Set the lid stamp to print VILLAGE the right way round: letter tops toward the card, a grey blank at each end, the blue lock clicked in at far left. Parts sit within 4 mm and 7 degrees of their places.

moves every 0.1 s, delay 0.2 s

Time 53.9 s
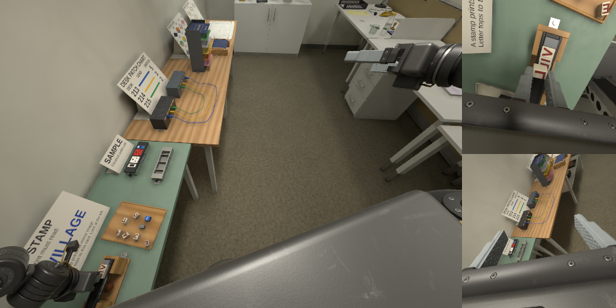C554 R578553356454536581587537533110e651525252 L386681255493600506599507493021e345573229

hold
hold
hold
L500503499
L500505499499500501500
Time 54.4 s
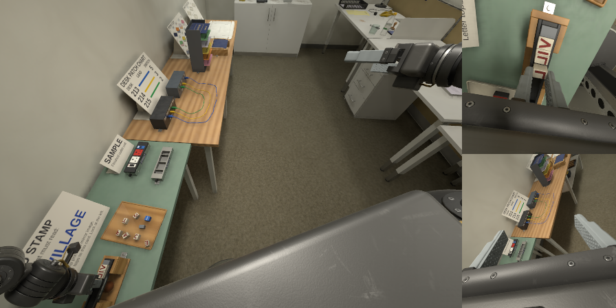C554 R578553356455536581587537532110e651525252 L387683253500600500600500491021e345573228

L500506499
L500506500
L500507501
L500507501
L500505502
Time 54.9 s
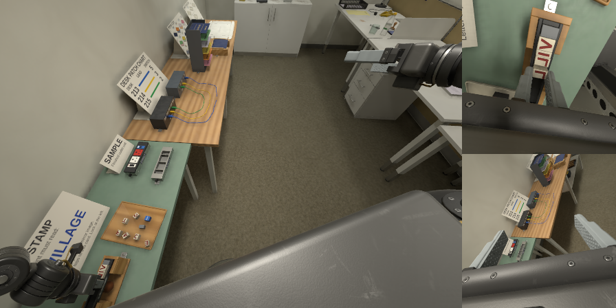C554 R578553356455536581587537532110e651525252 L387686253499600499600501491021e345575229

L500503503
hold
hold
hold
hold
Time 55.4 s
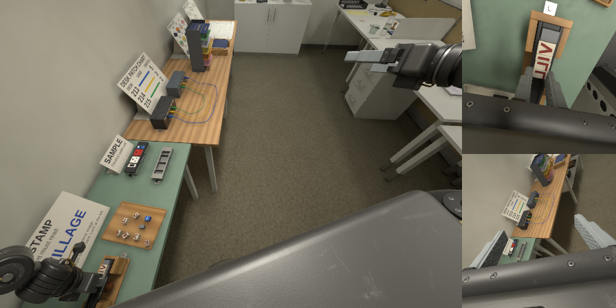C554 R578553356454536581587537532110e651525252 L387688254499600499600501491021e346576231

L500501500500500499513
hold
L500501500500500500500
hold
L500500500
hold
